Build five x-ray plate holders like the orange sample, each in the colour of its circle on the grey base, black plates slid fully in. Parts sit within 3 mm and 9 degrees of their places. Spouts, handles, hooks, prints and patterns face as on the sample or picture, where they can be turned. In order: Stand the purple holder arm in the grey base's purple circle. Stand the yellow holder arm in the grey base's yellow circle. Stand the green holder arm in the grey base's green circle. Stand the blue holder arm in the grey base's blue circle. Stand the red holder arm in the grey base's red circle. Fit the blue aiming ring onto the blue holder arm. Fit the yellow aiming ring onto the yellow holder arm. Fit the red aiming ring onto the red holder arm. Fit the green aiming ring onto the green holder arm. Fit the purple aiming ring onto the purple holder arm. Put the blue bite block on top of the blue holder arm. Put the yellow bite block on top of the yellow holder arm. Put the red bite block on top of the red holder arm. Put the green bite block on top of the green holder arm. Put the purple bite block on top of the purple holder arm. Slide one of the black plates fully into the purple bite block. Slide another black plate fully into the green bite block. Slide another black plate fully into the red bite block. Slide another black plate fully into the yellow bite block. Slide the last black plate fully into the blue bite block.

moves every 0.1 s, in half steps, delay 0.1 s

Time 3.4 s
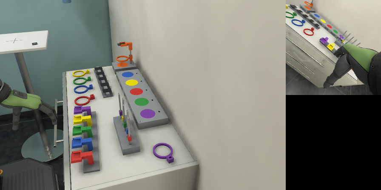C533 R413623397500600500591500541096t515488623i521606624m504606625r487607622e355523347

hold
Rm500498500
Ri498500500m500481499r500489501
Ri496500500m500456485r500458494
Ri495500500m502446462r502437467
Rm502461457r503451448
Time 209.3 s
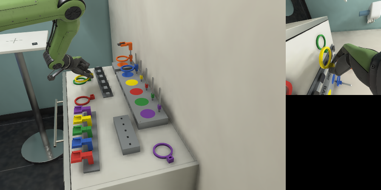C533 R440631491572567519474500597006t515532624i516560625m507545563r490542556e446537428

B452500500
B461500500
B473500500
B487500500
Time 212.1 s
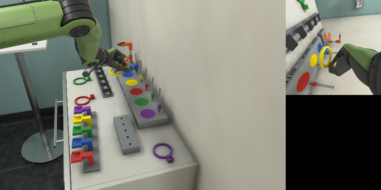C533 R484614486576561521483487598005t516532624i516560626m507545563r490543555e459536397

R548466537497488507500
R543470531492488503500
R537478525490488500500
R522494514487490499500
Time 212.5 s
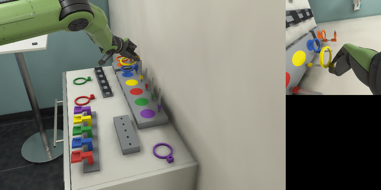C533 R495607494571565526475488596005t516532624i516560626m507545563r490543555e457533401

R506512505486492498500
R500512500491496497500
hold
hold
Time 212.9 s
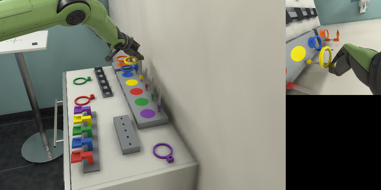C533 R498607496571566525470497595005t516532624i516560626m507545563r490543555e454532406

hold
hold
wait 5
R497500502
R497502502
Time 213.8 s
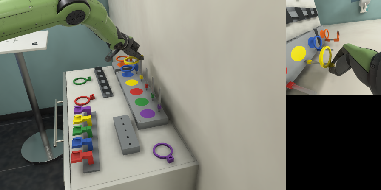C533 R498607496571566525470497595005t516532624i516560626m507545563r490543555e454532406

R495504503497500500500
R496506505
R498508504497500500500
R501508502497502500500t500511497i502488496
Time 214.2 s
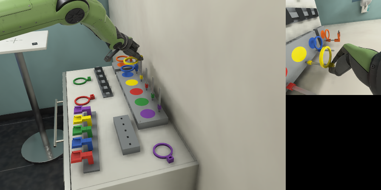C533 R498608497571566524470499595005t516532624i516560626m507545563r490543555e452531408

R504508502496502498500
R504508502496502498500
R502510503497502500500
R501512502498502501500
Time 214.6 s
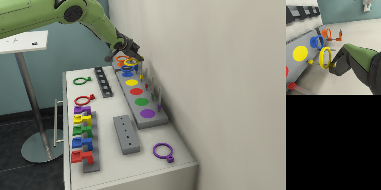C533 R498610497572566521471501596005t514532624i516560625m507545563r490543555e450532411

R500512500497502502500
R500512500498502504500t504511497
R499510498
R499510498500502503500
